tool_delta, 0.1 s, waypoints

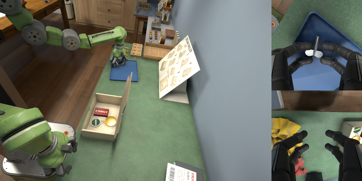R -176 542 191, 8 99 14, 4 -14 99, 40, tips 19 -28 147, 18 28 147, -18 28 147, -18 -28 147. L -55 673 943, 0 100 0, 81 0 58, 16, tips 18 16 131, 18 -16 130, -18 -16 130, -18 16 130. Base. Camera 1495, 8 70 71, 99 -12 0

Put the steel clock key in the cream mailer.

R500499500500500500499t500500500i500500500m500500500r500500500 L501499503500500501501t500500500i500500500m500500500r500500500 B499500500
